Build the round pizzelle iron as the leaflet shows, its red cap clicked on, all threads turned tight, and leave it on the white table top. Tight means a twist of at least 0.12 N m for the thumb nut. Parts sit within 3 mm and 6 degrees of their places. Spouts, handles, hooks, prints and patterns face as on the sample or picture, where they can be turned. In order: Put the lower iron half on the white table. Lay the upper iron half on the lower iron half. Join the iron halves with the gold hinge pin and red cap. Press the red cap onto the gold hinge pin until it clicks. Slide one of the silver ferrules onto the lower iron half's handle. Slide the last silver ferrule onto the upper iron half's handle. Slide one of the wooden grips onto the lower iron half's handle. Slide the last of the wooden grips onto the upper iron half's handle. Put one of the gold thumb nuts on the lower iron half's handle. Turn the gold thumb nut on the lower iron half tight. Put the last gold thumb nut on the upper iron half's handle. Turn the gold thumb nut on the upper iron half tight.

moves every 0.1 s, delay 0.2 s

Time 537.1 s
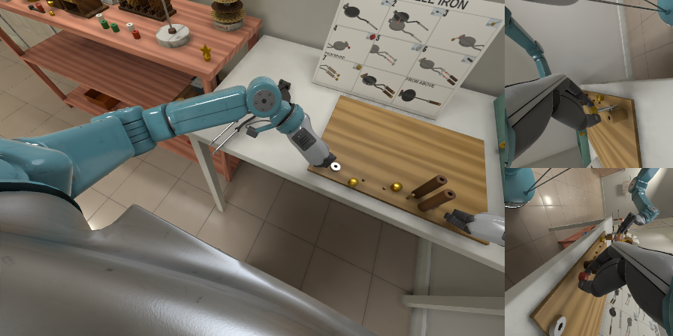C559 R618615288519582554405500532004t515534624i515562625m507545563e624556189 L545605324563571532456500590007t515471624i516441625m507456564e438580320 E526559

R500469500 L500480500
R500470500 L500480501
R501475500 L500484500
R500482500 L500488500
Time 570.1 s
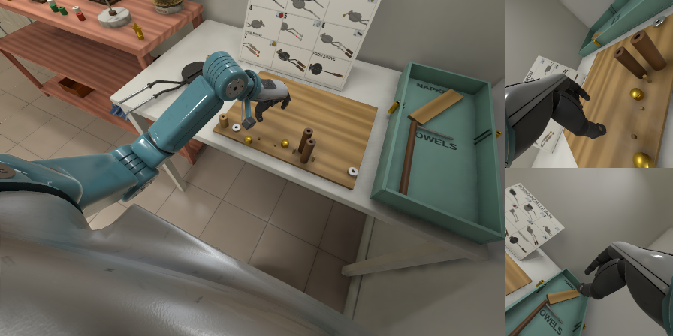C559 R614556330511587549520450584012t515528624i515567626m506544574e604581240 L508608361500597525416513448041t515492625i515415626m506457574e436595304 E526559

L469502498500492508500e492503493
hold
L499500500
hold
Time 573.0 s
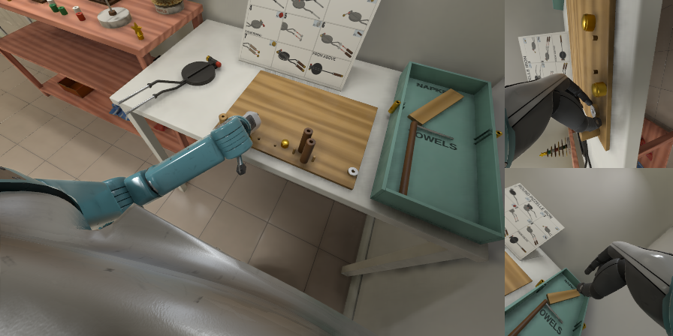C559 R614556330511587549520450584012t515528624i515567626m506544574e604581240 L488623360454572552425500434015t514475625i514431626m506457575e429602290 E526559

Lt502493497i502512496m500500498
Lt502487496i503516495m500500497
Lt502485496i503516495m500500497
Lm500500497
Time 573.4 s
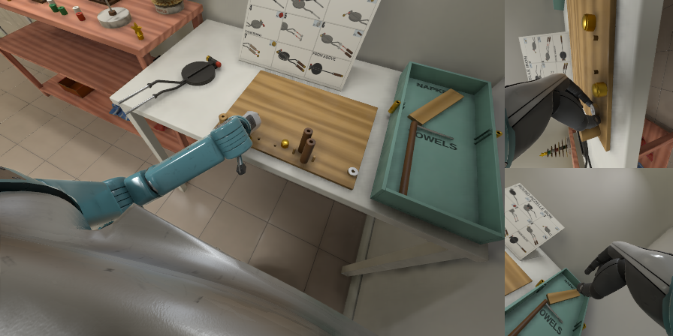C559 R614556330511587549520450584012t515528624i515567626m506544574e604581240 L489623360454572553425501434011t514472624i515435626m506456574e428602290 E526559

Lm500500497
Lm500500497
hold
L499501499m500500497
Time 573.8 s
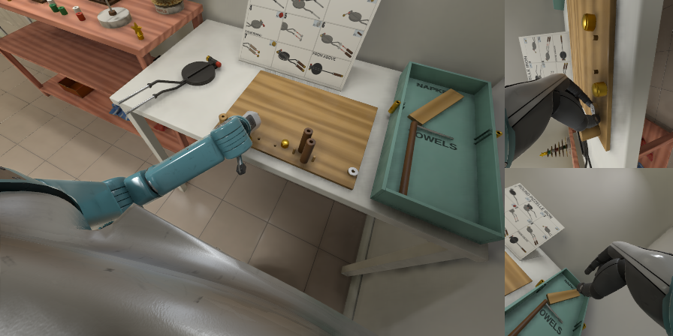C559 R614556330511587549520450584012t515528624i515567626m506544574e604581240 L488623360454572553425501434010t515471624i515435626m506456569e428602290 E526559

L499495500
L499487500i502516495m500500497
L499477501500499498500t501489497i501513496m500500497
L496470500500496495500t501493499i501509498m500500497
L490462501500491489500t501494499i501507498m500499498
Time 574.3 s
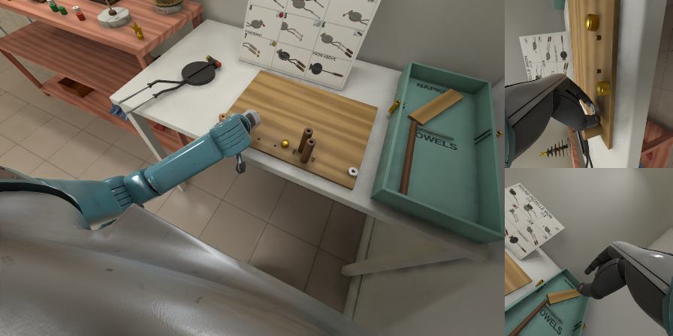C559 R614556330511587549520450584012t515528624i515567626m506544574e604581240 L488619360454572552425500434010t515471624i515436625m506456566e429601291 E526559

L482457502500487483500m500499500
L471464502499484479500
L461475502499482477500t501491498i501508498
L453485502500482477500t501490498i502510498
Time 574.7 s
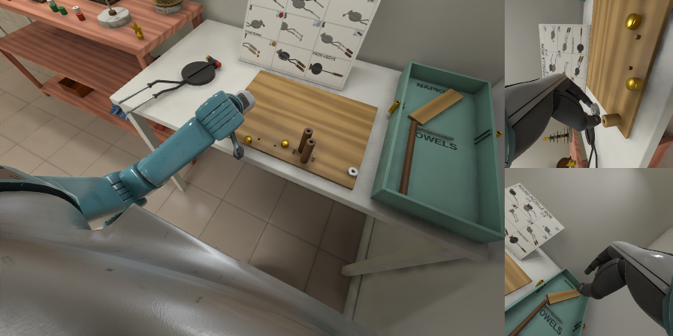C559 R614556330511587549520450584012t515528624i515567626m506544574e604581240 L484605360460579547434511426012t515472624i515436625m506455563e429601292 E526559

L448491502501482477500t501488497i502511497m500500499
L446494502500482477500t501487496i502513496
L445497502500483478500t501486496i502514496
L445499502500483478500t501485496i502515496
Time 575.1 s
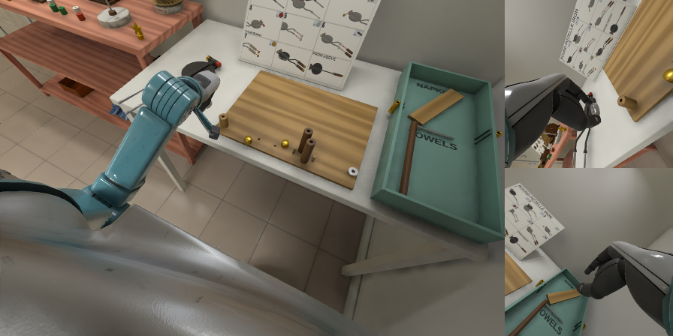C559 R614556330511587549520450584012t515528624i515567626m506544574e604581240 L466598361479590539462529412011t515472624i516436626m506455564e421602283 E526559

L444500502500482478500
L444502502500482479500
L444504502500483479500t502488497i502512496
L444506501500482478500t501489497i501511497
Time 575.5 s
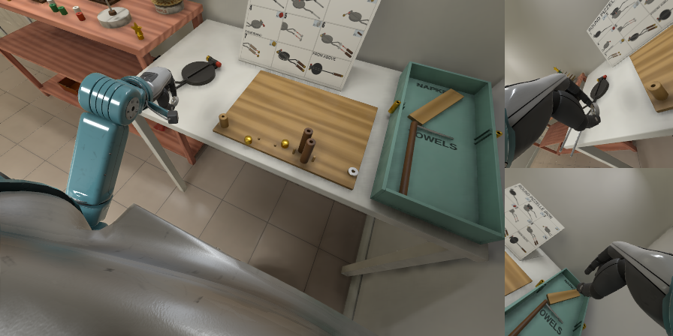C559 R614556330511587549520450584012t515528624i515567626m506544574e604581240 L444597361501593536497536407010t514471624i515436626m507455563e415603269 E526559

L445508501500482477500t501491497i501509497
L446511501500482477500t501492498i501508498
L447515501500482478500t501493498i501507498
L448520500500482478500
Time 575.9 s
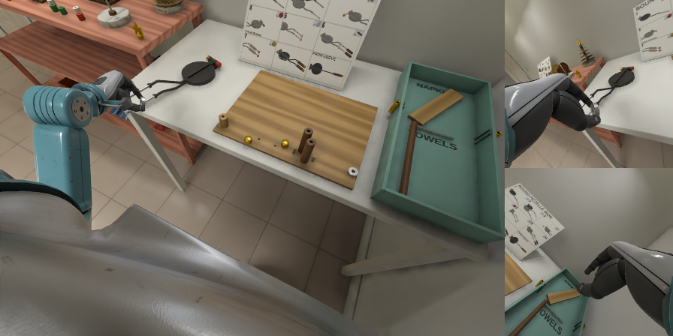C559 R614556330511587549520450584012t515528624i515567626m506544574e604581240 L421599362522590538531530410011t515472624i515436626m507455563e416604261 E526559

L451524500500482478500t501491498i501509498
L454527502500483478500t501489497i502510497
L460530504500484480500t501488497i502512497
L480530509500489487500t501486497i502513496
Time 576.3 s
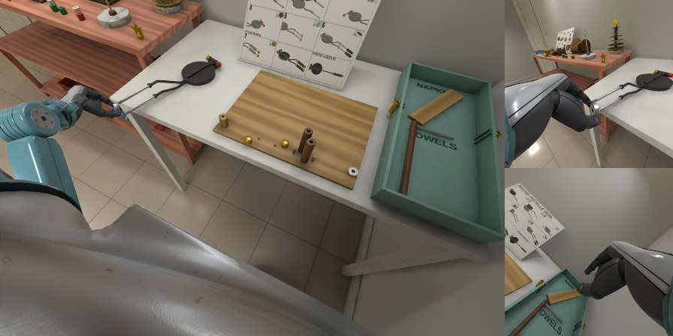C559 R614556330511587549520450584012t515528624i515567626m506544574e604581240 L400607362540579546561514422011t515472624i515436625m507455563e418605260 E526559

L500528513500495494500t502485496i502514496
L509519512
L508510509t501490497i501510497
L504503505t501494499i501507499
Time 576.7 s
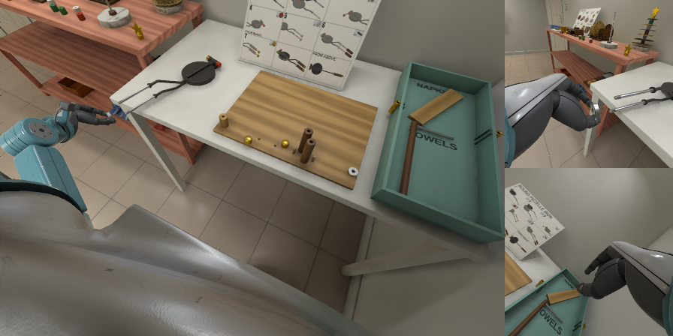C559 R614556330511587549520450584012t515528624i515567626m506544574e604581240 L390619366548569554574500433010t515471624i515436625m507455563e421606263 E526559

Lm500500501
Li501507498
hold
hold
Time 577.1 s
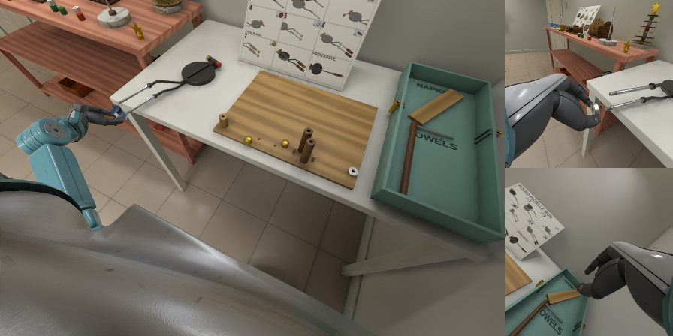C559 R614556330511587549520450584012t515528624i515567626m506544574e604581240 L392621368548569554575500433011t515472624i515436626m507455563e423607265 E526559

hold
L502501501500499500500
L505502503501498499500
L506502505
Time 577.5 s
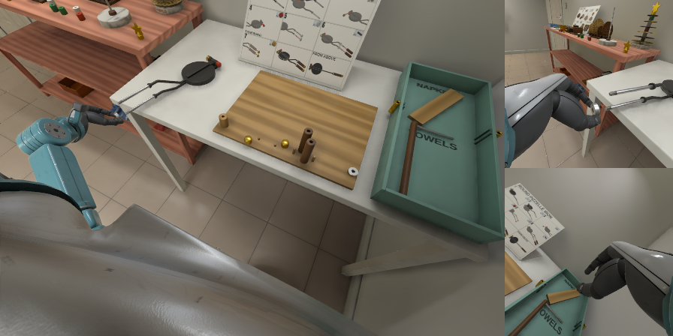C559 R614556330511587549520450584012t515528624i515567626m506544574e604581240 L392621368548570554575500433012t515472624i515436625m507455564e423607265 E526559

L505502505501499499500
L504502504501499499500
L504501504
L504500504
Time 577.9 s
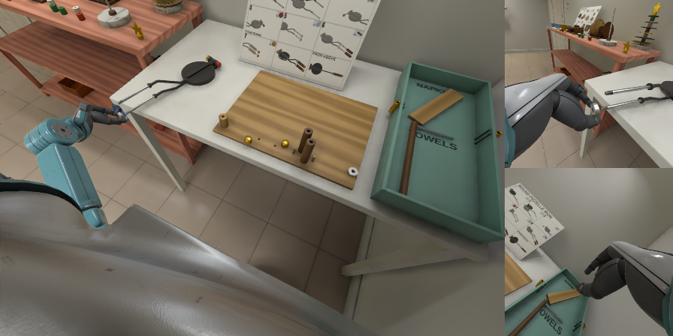C559 R614556330511587549520450584012t515528624i515567626m506544574e604581240 L394622370548568555576500435012t515472624i515436625m507455564e425607266 E526559

L504500504
L505501505
L506500506
L507500508
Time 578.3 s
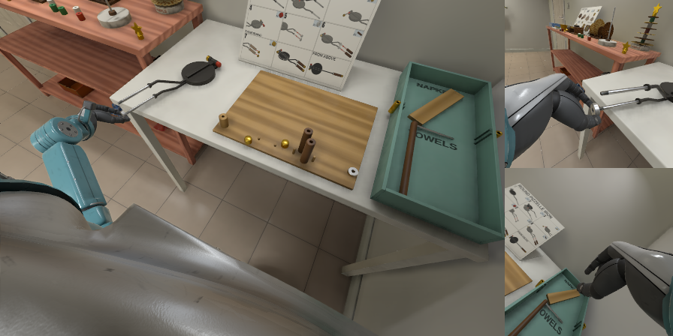C559 R614556330511587549520450584012t515528624i515567626m506544574e604581240 L396622372548568556576500435012t515472624i515436625m507455564e426608267 E526559

L507500508
L505500506
hold
L500500500
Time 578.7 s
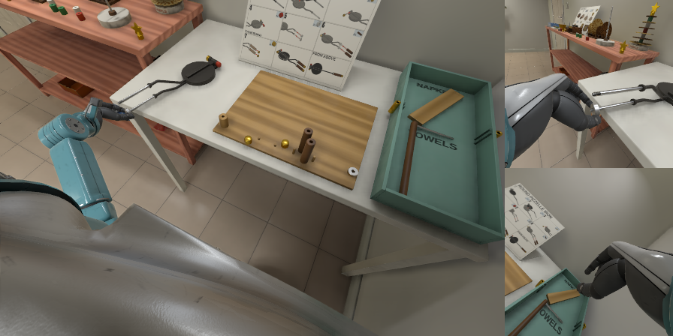C559 R614556330511587549520450584012t515528624i515567626m506544574e604581240 L399623375548568556576500435012t515472624i515436625m507455564e428608269 E526559

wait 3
Lt500496499i500503499
Lt499500500i500501500
Lt500501500i500499500
Lt500502500i500499500
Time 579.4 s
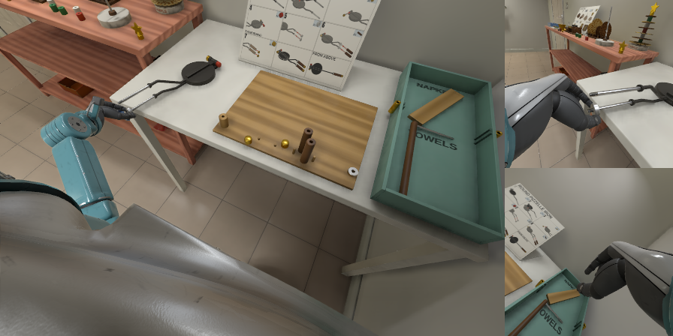C559 R614556330511587549520450584012t515528624i515567626m506544574e604581240 L399622375548568556576500435012t515472624i515435625m507455564e428608270 E526559

Lt500502500i500498500
Lt500503500i500497500
Lt501505500i500493500m500500502
Lm500501506
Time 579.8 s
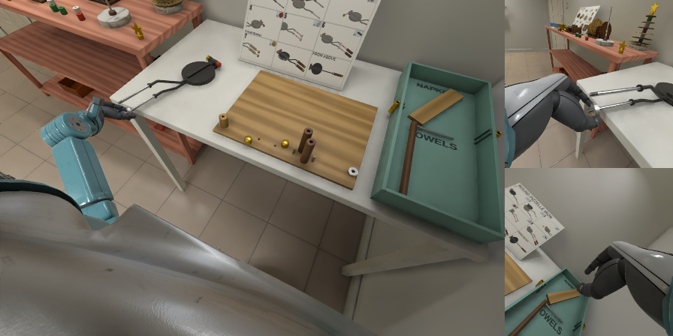C559 R614556330511587549520450584012t515528624i515567626m506544574e604581240 L399622375548568556576500435015t514475624i515434626m507455564e428608270 E526559

Lm500500506
Lm500500506
Lm500500505
Lm500500502
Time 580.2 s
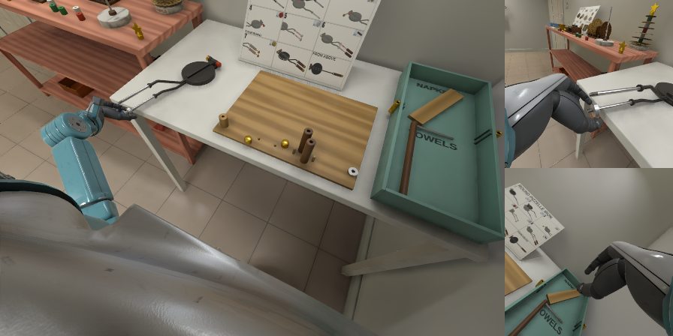C559 R614556330511587549520450584012t515528624i515567626m506544574e604581240 L399622375548568556576500435023t515479624i515427626m507456569e428608270 E526559

L498499498m500500502
L494498493
L490497488
L487496485
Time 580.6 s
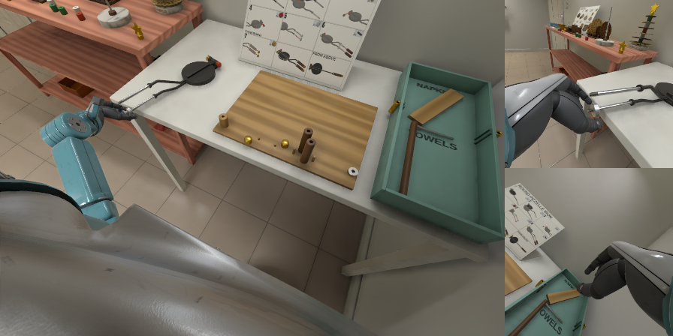C559 R614556330511587549520450584012t515528624i515567626m506544574e604581240 L399622375548568556576500435023t515479624i515427626m507456573e428608270 E526559

L488497488
L494499494
hold
hold
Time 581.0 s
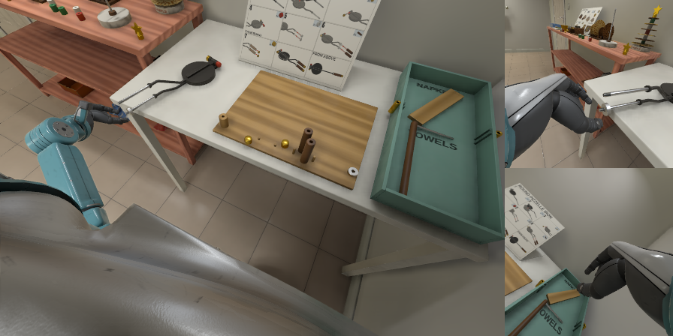C559 R614556330511587549520450584012t515528624i515567626m506544574e604581240 L394621370548568556576500435023t515479624i515427626m507456574e425607266 E526559

L503497491501504501500t500502500i500498500
L509493481502509501500t500508500i500492500
L522490474503516502500t500512500i500489500
R500500500 L535488471504522503500
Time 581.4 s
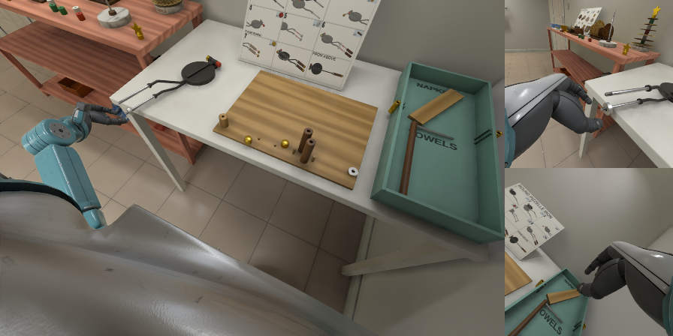C560 R614556330511587549520450584012t515528624i515567626m506544574e604581239 L395621368548568555575501434024t515480624i515426626m507456574e424607264 E526559

L542488469504525503500
L543487469504526503500t500502500
L543487470505526503500e480486470
L544488471505527503500e471480470
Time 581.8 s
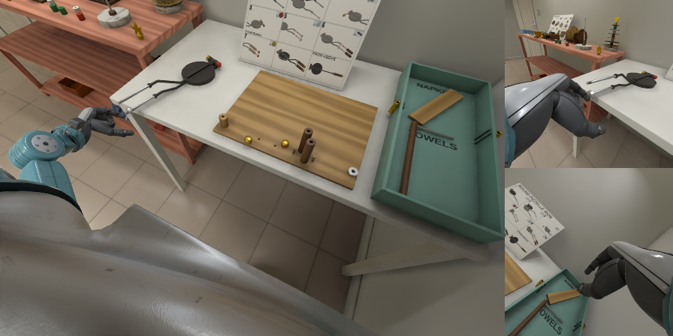C559 R614556330511587549520450584012t515528624i515567626m506544574e604581240 L410615354561568541549508413040t515491624i515416626m507456574e420605248 E526559

L546489471505527504500e476482477
L548490473506527504500e487490486
L550491476508527504500
L550492477509527505500
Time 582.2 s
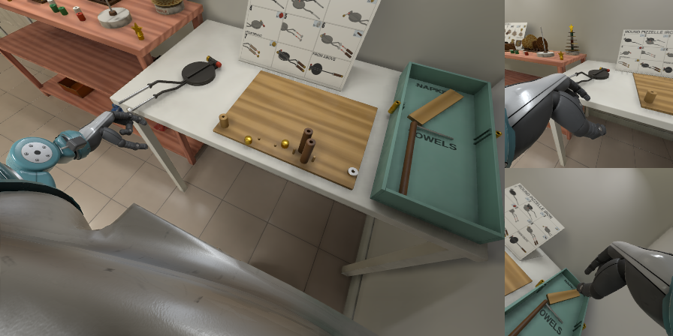C559 R614556330511587549520450584012t515528624i515567626m506544574e604581240 L427611343568569524518516403041t515492624i515415626m507456574e412600240 E526559

L551493479510527505500
L553495480511527505500
L554496483512526506500
L554497484513526506500e502506519
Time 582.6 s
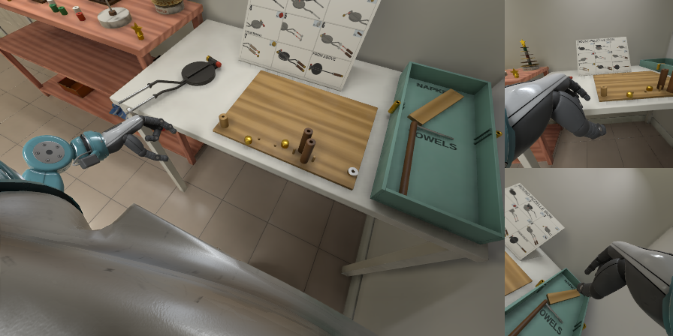C559 R614556330511587549520450584012t515528624i515567626m506544574e604581240 L448608332568573506478528406041t515492624i515415626m507456574e410598238 E526559

L555498485514527506500e504508525
L555499487514526506500
L556499487514526506500
L556499488515526507500
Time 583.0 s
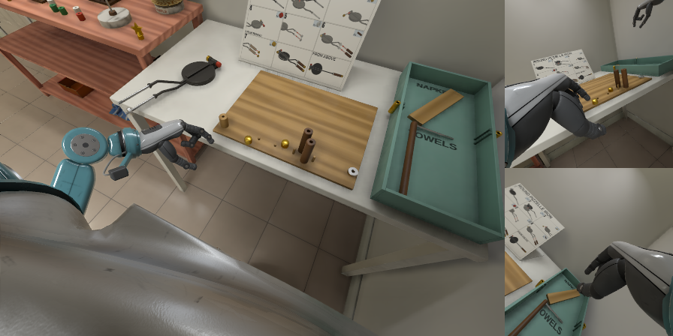C559 R614556330511587549520450584012t515528624i515567626m506544574e604581240 L471607325561579495442540429041t515492624i515415626m507456574e411600245 E526559

L556500490515526507500e516508546
L556500492515525506500e524508548
L557500493515525506500e531506550
L557501495515524507500e537503551
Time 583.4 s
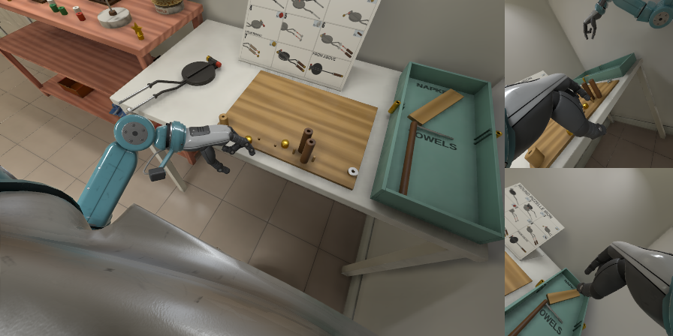C559 R614556330511587549520450584012t515528624i515567626m506544574e604581240 L494607319550586491417544465041t515492624i515415626m507456574e414604262 E526559

L558501498515524507500e544498550
L558501500515523506500e549494547
L558501502516523506500e552489543
L558502503516522507500e555484539
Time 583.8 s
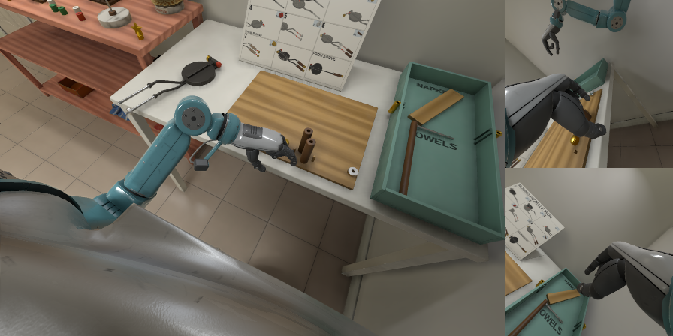C559 R614556330512587549520450584012t515528624i515567626m506544574e604581240 L518608317538592494408539507041t515492624i515415626m507456574e430605283 E526559

L558502504516522507500e553476539
L558503505516522506500e548466542
L557503507516522506500e549460537
L554503507515520506500e554461523
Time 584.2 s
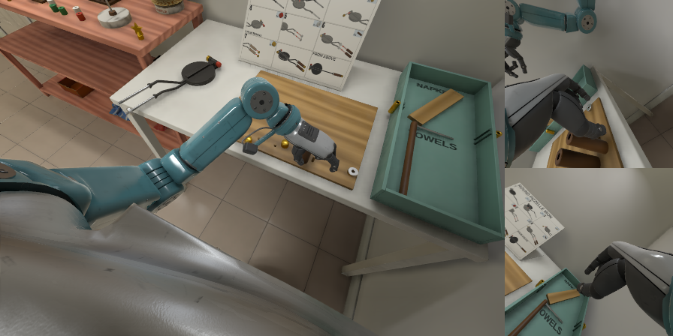C559 R614556330512587549520450584012t515528624i515567626m506544574e604581240 L542609318528596505414523545041t515492624i515415626m507456574e452598301 E526559

L545502505512516504500
L533501503509512503500
L518501503505507501500
L507500501502502500500
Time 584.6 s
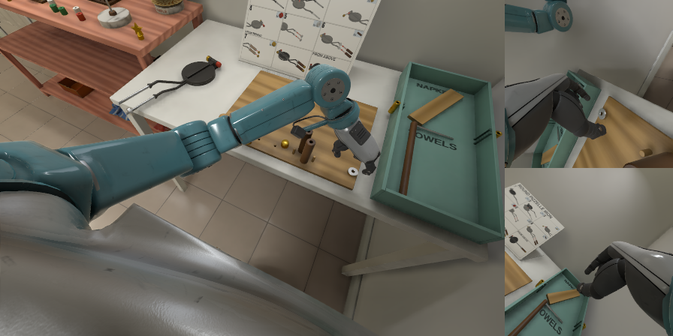C559 R614556330511587549520450584012t515528624i515567626m506544574e603581240 L565610321523596518431503572041t515492624i515415626m507456574e476580312 E526559

hold
L500499500
hold
hold
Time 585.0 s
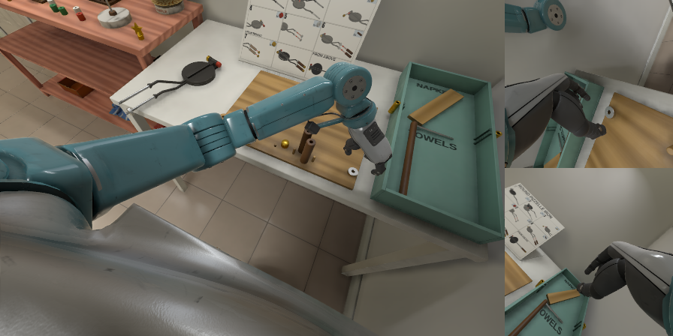C559 R614556330511587549520450584012t515528624i515567626m506544574e604581240 L569610322523595520434500575041t515492624i515415626m507456574e478579312 E526559

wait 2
L499505499504500495500t500497500i500502500
L498511498509500490500t500495500i500504500
L497514498511500488500i500504500
L497513498511500488500t500496500i500504500
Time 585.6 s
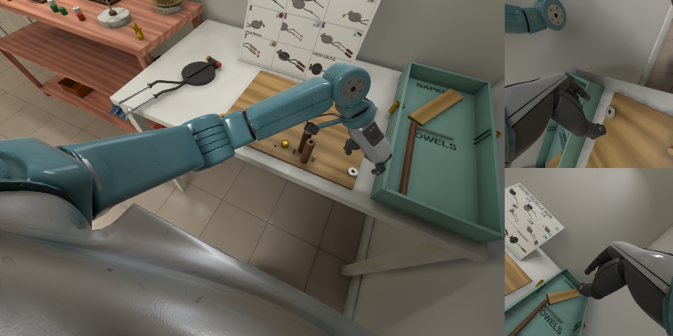C559 R614556330511587549520450584012t515528624i515567626m506544574e603581240 L568611322526594522434500575040t515491624i515416626m507456574e477580311 E526559

L498513498511500488500t500497500i500505500
L498513498510500488500t500497500
L498513498509500489500t501500500i500502500
L498514498508500490500t501494499i501507499m500501499
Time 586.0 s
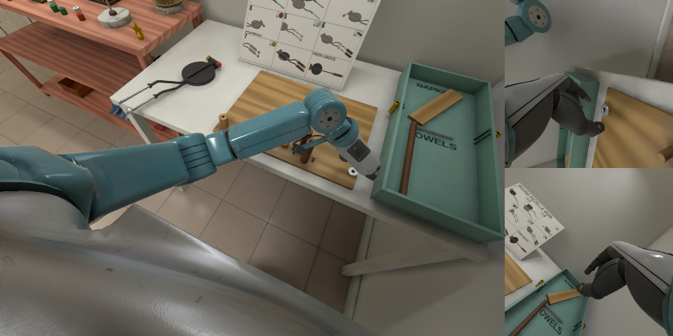C559 R614556330511587549520450584012t515528624i515567626m506544574e604581240 L568617322543582539434500575031t515486624i515422626m507456574e465591306 E526559

L499514498505500494500t500499500i500501500m500501500
L499512500502500498500t500499500i500499500
L500507501
L500503500
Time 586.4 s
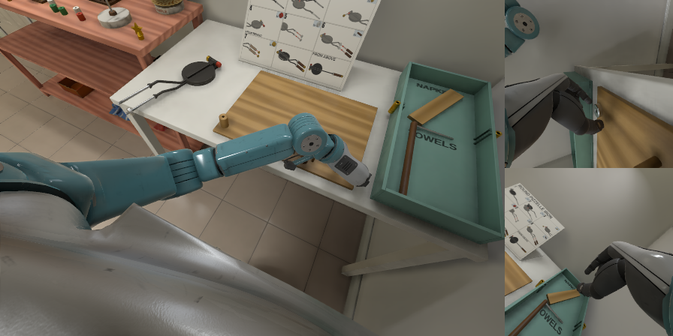C559 R614556330511587549520450584012t515528624i515567626m506544574e604581240 L568622321552573546434500575025t516482624i515427625m507457573e460595303 E526559

hold
hold
Lt501495500i500506500
Lt501489500i500511500
Lt501488500i500512500
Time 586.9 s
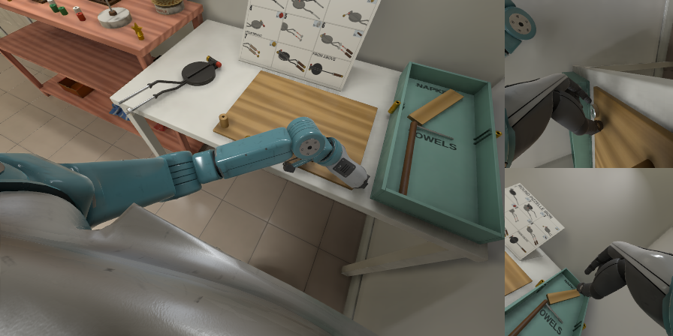C559 R614556330511587549520450584012t515528624i515567626m506544574e604581240 L568623321552572546434500575027t514483624i515424625m507457574e460595303 E526559

Lt502488500i501512500
Lt502490500i500506500
Lt502500500i500503499
Lt502495498i501508497m500500499
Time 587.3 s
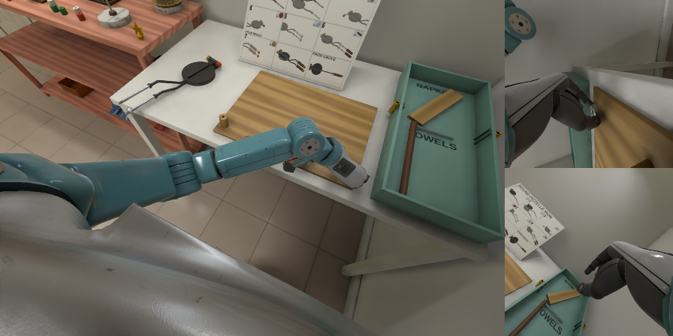C559 R614556330511587549520450584012t515528624i515567626m506544574e604581240 L568623321552572546434500575012t513473625i515436626m507457574e460595303 E526559

Lt503490497i502513496m500500497
L500501500500500500500t503485496i502515495
L500501500m500500497
Lt503484496m500500497
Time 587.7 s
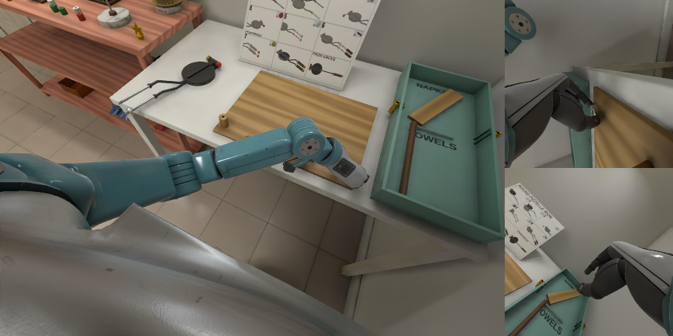C559 R614556330511587549520450584012t515528624i515567626m506544574e604581240 L568623321552572546434500575011t513473624i515438625m507457571e460595302 E526559

Lm500500497
Lt503485496m500500497
hold
Lt504485496m500500497
L500500500
L500494500m500500497
L500485500
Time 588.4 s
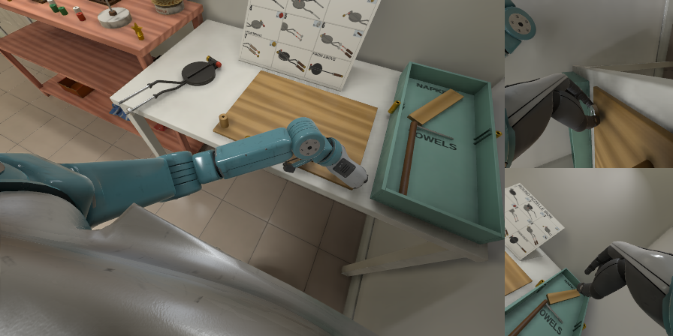C559 R614556330511587549520450584012t515528624i515567626m506544574e604581240 L568623321552572546434500575010t513473624i515438625m507457567e460595302 E526559

L499475501498498500500t502489497i502510497m500499498
L497467501496495500500t500493499i501506499
L492457503491488499500e496491513
L486451504485481498500i501507498m500500501e491486520
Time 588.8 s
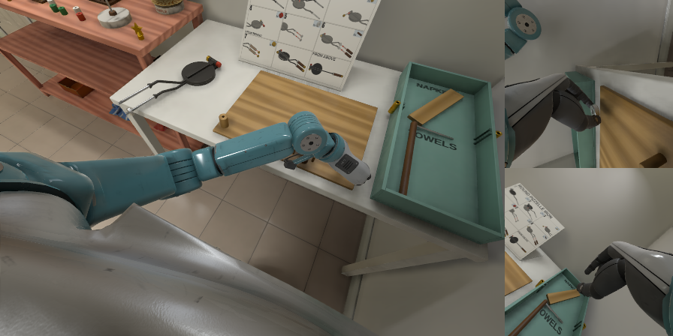C559 R614556330511587549520450584012t515528624i515567626m506544574e604581240 L567618321551572546433501574011t515473624i515438625m507456563e460594304 E526559

L479452506482477498500i501508498e489490515
L473458507482476497500t500492498i501509498
L465468509482476496500t500490497i501510497
L456477512482476495500t501489497i502511497m500499499
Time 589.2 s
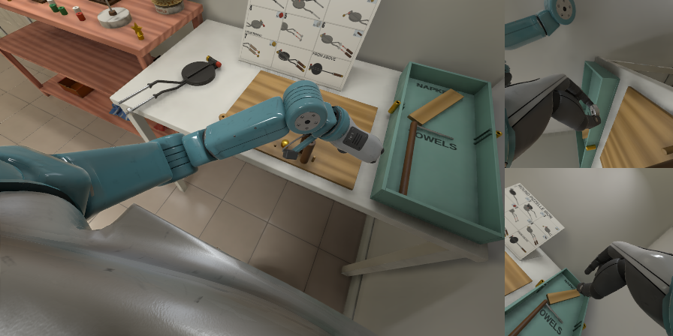C559 R614556330511587549520450584012t515528624i515567626m506544574e604581240 L561598323542580543417514554011t514473625i515437626m507456564e458590310 E526559

L451485514483477494500t501488497i502513496
L448491514484477494500t501486497i502514496
L447496514485478494500t502485496i502515495e462512481
L447499514485479494500e461511478
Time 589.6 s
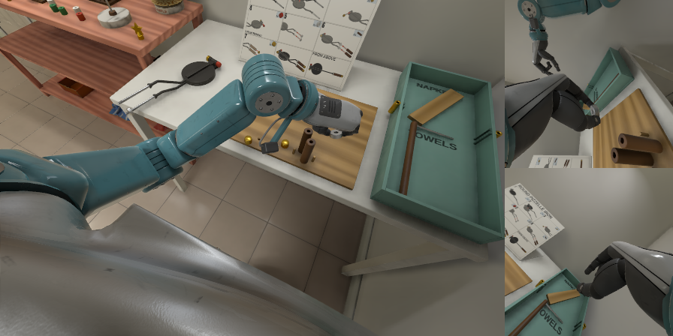C559 R614556330511587549520450584012t515528624i515567626m506544574e604581240 L543588327535587535406531517011t514472624i516437626m507455563e447593307 E526559

L446500514485480494500e461508477
L446500514486480494500
L446501514486479494500
L447501514486479494500
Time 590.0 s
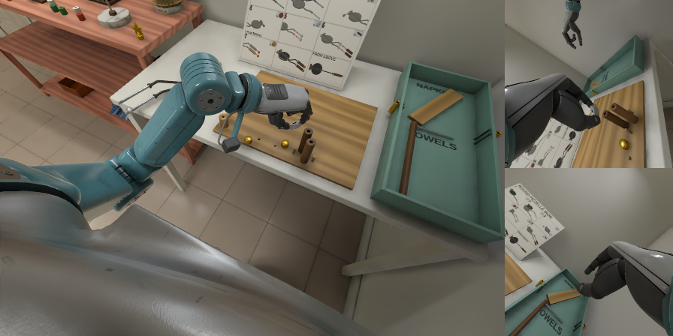C559 R614556330511587549520450584012t515528624i515567626m506544574e604581240 L521586332534590526410539481011t514472624i515438626m507455563e430598299 E526559

L446501514486479494500
L446501514486480494500e474500473
L446501514486480494500e480500474
L446501514486479494500e483499476
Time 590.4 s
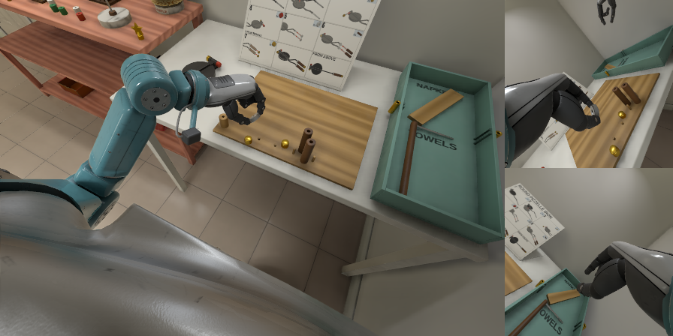C559 R614556330511587549520450584012t515528624i515567626m506544574e604581240 L498586338536592518425540447011t514472624i515438626m507455563e415598288 E526559

L445502515486479494500e485498478
L445502515486479494500e489498481
L445503514486479494500e492499484
L445504514486479493500
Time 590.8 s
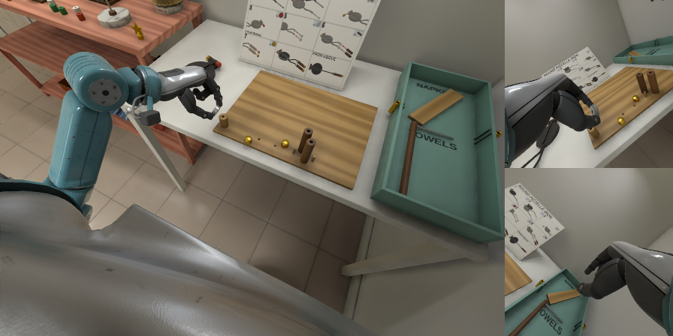C559 R614556330511587549520450584012t515528624i515567626m506544574e604581240 L475586343541591511449532420011t514472624i515438626m507455563e407598277 E526559

L445505514487478492500
L445506513488478492500
L446509512489477491500
L446510513490477491500
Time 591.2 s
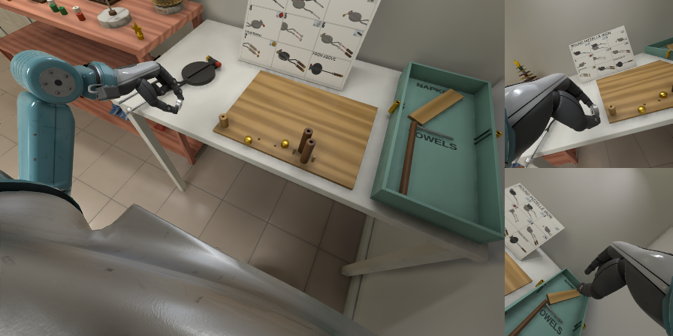C559 R614556330511587549520450584012t515528624i515567626m506544574e604581240 L452587349548588507479519404011t514472624i515438626m507455563e405597271 E526559

L446512513491476491500
L446513512492475491500
L447515511492475490500
L448516511493475490500
